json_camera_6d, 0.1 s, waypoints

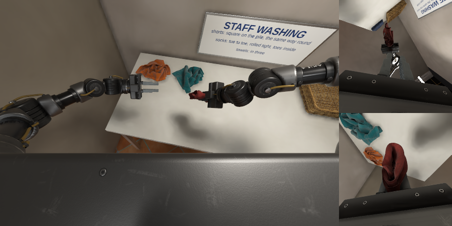R 162 -83 660, -44 -6 89, -5 100 4, 16. L -65 -124 626, 100 1 5, 3 -93 -36, 20. Base. Head 0 63. Camera 818, 0 -45 -89
{"right": {"position": [0.162, -0.083, 0.660], "rotation": [0.895, 0.027, 0.446, -0.051, 0.998, 0.042], "gripper": 0.016}, "left": {"position": [-0.065, -0.124, 0.626], "rotation": [-0.038, -0.359, 0.932, 0.030, -0.933, -0.358], "gripper": 0.020}, "base": [0.000, 0.000, 0.000], "head": [0.000, 1.099]}

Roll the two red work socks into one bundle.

{"right": {"position": [0.185, -0.074, 0.664], "rotation": [0.888, 0.002, 0.459, -0.035, 0.997, 0.063], "gripper": 0.009}, "left": {"position": [-0.060, -0.125, 0.627], "rotation": [-0.057, -0.350, 0.935, 0.025, -0.937, -0.349], "gripper": 0.020}, "base": [0.000, 0.000, 0.000], "head": [-0.002, 1.098]}
